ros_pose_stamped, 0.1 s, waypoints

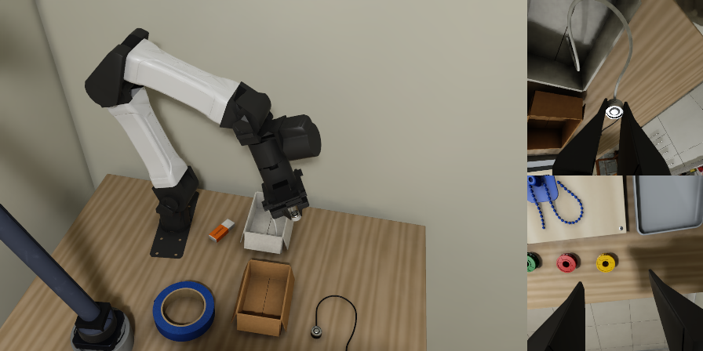R 398 -294 121, -6 4 -100, 4 100 3, 75. L 319 261 98, 37 -21 -91, 91 26 31, 19. Camera 320 -426 821, -7 74 -67, 100 9 0
right_pose: {position: {x: 0.3978, y: -0.2937, z: 0.1208}, orientation: {x: -0.021, y: -0.999, z: -0.018, w: 0.029}}
right_gripper: {position: 0.0750}
left_pose: {position: {x: 0.3195, y: 0.2610, z: 0.0977}, orientation: {x: 0.606, y: 0.765, z: 0.035, w: 0.215}}
left_gripper: {position: 0.0190}

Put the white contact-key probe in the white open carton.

right_pose: {position: {x: 0.3978, y: -0.2936, z: 0.1208}, orientation: {x: -0.021, y: -0.999, z: -0.018, w: 0.029}}
left_pose: {position: {x: 0.2858, y: 0.2660, z: 0.0718}, orientation: {x: 0.669, y: 0.713, z: 0.037, w: 0.208}}
left_gripper: {position: 0.0150}
